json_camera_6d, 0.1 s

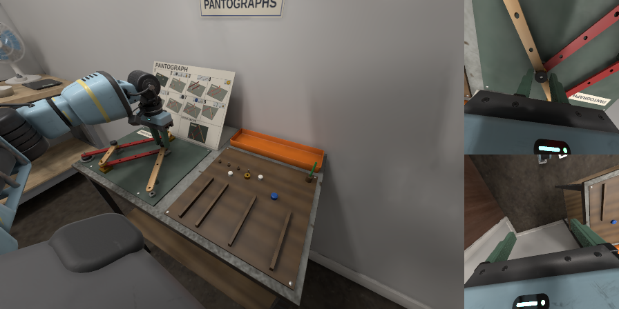R 302 142 122, 0 78 63, -83 -36 44, 110. L -258 -44 630, 0 78 62, -89 -28 36, 32. Base. Head 34 39. Camera 416, 0 -78 -63
{"right": {"position": [0.302, 0.142, 0.122], "rotation": [-0.565, 0.520, -0.641, -0.825, -0.356, 0.439], "gripper": 0.110}, "left": {"position": [-0.258, -0.044, 0.630], "rotation": [-0.455, 0.553, -0.698, -0.890, -0.282, 0.357], "gripper": 0.032}, "base": [0.000, 0.000, 0.000], "head": [0.600, 0.681]}

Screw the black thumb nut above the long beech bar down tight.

{"right": {"position": [0.302, 0.143, 0.122], "rotation": [-0.565, 0.520, -0.641, -0.825, -0.356, 0.439], "gripper": 0.110}, "left": {"position": [-0.258, -0.044, 0.630], "rotation": [-0.447, 0.562, -0.696, -0.894, -0.281, 0.348], "gripper": 0.032}, "base": [0.000, 0.000, 0.000], "head": [0.600, 0.681]}
